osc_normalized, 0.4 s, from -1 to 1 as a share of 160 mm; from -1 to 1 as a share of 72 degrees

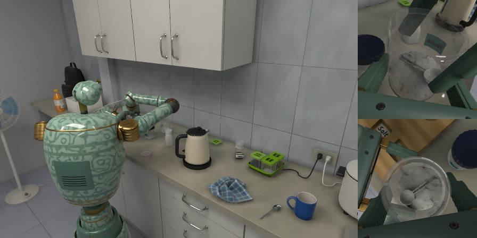R 479 -149 197, 44 16 -88, 35 -94 0, 78. L 479 -143 162, -15 -91 -38, -99 17 0, 76. Base. Camera -1088 -578 818, 93 5 -37, 5 -100 -3

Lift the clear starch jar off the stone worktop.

[0.000, 0.000, 0.000, 0.000, 0.000, 0.000, -0.23, 0.000, 0.000, 0.000, 0.000, 0.000, 0.000, -0.21, 0.000, 0.000, 0.000]
